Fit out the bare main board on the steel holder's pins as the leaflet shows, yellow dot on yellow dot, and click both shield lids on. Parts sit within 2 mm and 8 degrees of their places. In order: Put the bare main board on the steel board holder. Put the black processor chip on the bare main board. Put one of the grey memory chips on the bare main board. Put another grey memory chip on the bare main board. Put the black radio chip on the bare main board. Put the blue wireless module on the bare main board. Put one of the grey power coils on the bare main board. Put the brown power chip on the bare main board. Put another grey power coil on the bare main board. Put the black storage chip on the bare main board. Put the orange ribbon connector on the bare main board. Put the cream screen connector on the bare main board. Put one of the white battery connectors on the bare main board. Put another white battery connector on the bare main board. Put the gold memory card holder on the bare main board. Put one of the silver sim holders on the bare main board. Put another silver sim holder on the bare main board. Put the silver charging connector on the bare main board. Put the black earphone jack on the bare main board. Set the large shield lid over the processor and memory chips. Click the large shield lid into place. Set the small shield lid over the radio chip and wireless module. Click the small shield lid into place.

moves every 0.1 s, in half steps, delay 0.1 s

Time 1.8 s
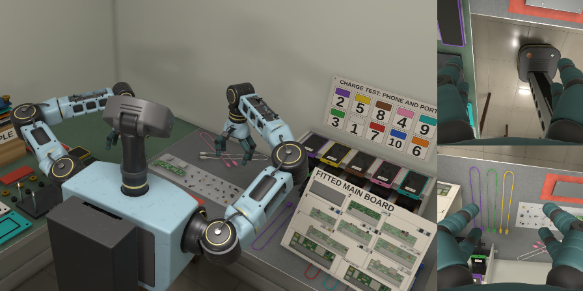C532 R527701563500600500412500547070t519458627i519544630m481544630r481456630e558661494 L432722591500600500589500453112t519566631i519434631m481434631r481566631e366678555

Rt500513486i500485484m500485484r500515484
Rt500509490i500488487m500488487r500512487
R502498494t500503496i500491491m500491491r500509491
Rt500502498i500497497m500497497r500503497
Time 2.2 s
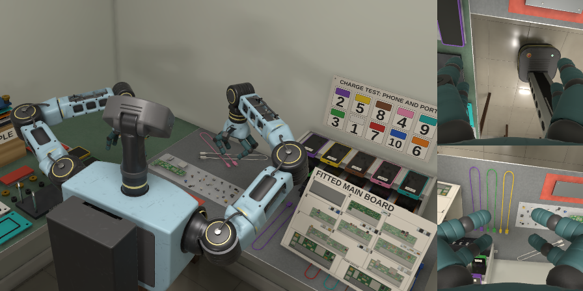C532 R526701563500600500412500547038t519474610i519528613m481528613r481472613e558661494 L432722591500600500589500453112t519566631i519434631m481434631r481566631e365678555

Rt500502499i500498498m500498498r500502498
Ri500498499m500498499r500502499
Rt500506497i500490495m500490495r500510495
Rt500502499i500497499m500497499r500503499
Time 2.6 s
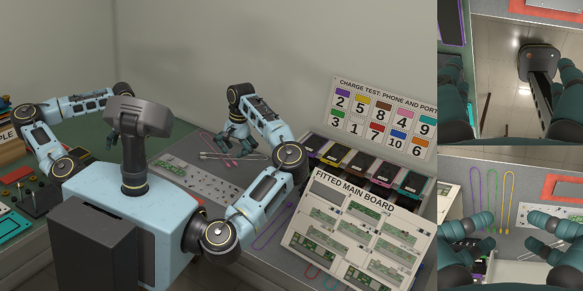C532 R527701563500600500412500547032t519476609i519525610m481525610r481475610e558660494 L432722591500600500589500453112t519566631i519434631m481434631r481566631e365678555

Rt500500501i500500499m500500499r500500499
R500496496i500503501m500503501r500497501 L502494498
R500484496t500498501e498484502 L502484498e504484502
R500466496i500501501m500501501r500499501e498468502 L502466498e502466502
